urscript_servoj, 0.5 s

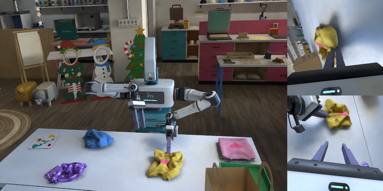R joints 116 31 -89 122 86 -78 29, 435 -25 934, 49 22 -84, 82 -45 36, 55. L joints 107 39 -126 135 24 -78 24, 507 159 791, 82 0 -58, -58 0 -82, 7. Torso joints 195. Base. Camera 1930 280 1725, -92 -17 -35, -17 99 -4
servoj([2.0299, 0.5354, -1.5554, 2.1313, 1.5014, -1.3638, 0.5005]) # right
rq_move(146) # right
servoj([1.8632, 0.6844, -2.2068, 2.3538, 0.4246, -1.3528, 0.4255]) # left
rq_move(241) # left
set_torso([0.195])
set_base([0.000, 0.000, 0.0000])

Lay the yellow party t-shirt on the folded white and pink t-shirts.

servoj([1.9458, 0.4285, -1.6615, 2.1832, 1.1592, -1.2471, 0.4303]) # right
servoj([1.8628, 0.6846, -2.2073, 2.3538, 0.4235, -1.3528, 0.4257]) # left
set_base([0.000, 0.000, 0.0001])
